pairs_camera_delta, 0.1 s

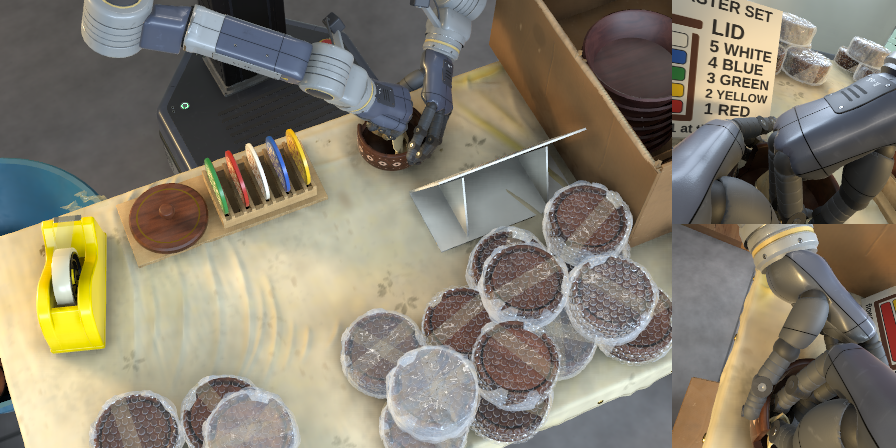R 69 -168 1696, -13 34 93, 98 -7 16, 0, tips 18 44 122, 26 51 126, 5 35 118, -10 43 55, -22 42 51. L 88 -159 1678, -73 60 33, -41 -77 49, 96, tips 17 4 125, 31 -126 113, 4 -116 122, -13 -113 119, -28 -99 105. Camera 1408, -2 -51 -86

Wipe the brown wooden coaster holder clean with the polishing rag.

R: position x=+0 y=-1 z=+1 rotation rx=+0.1 ry=+0.0 rz=-0.1 thumb thumb_x=-1 thumb_y=+12 thumb_z=-6 index index_x=-6 index_y=-14 index_z=-6 middle middle_x=+0 middle_y=+4 middle_z=+3 ring ring_x=+0 ring_y=+0 ring_z=+0 little little_x=+0 little_y=+0 little_z=+0 | L: position x=-1 y=+2 z=+4 rotation rx=+1.2 ry=-0.4 rz=+0.5 grip=-1 thumb thumb_x=-3 thumb_y=-33 thumb_z=+1 index index_x=+0 index_y=-1 index_z=-1 middle middle_x=+0 middle_y=+25 middle_z=+4 ring ring_x=+0 ring_y=+9 ring_z=+3 little little_x=+1 little_y=+1 little_z=+1
